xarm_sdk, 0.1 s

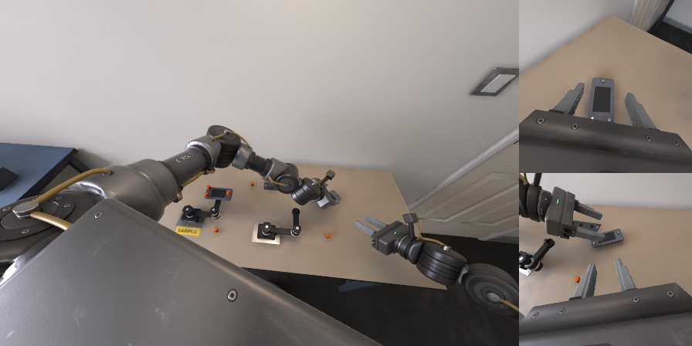R 498 -198 112, 53 62 -57, 77 -64 1, 34. L 593 -75 75, 61 -49 -62, -68 -73 -9, 74. Head 25 52. Camera 119 32 700, 56 27 -78, 43 -90 0
right.set_servo_cartesian([498.0, -198.2, 111.5, 179.1, -54.9, 50.8])
right.set_gripper_position(259)
left.set_servo_cartesian([593.3, -74.5, 74.8, -172.2, -51.1, -49.2])
left.set_gripper_position(571)
head.move(25.2, 51.5)

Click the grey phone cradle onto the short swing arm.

right.set_servo_cartesian([498.0, -198.0, 111.5, 179.1, -54.9, 50.8])
left.set_servo_cartesian([603.6, -78.5, 60.1, -179.0, -54.8, -38.7])
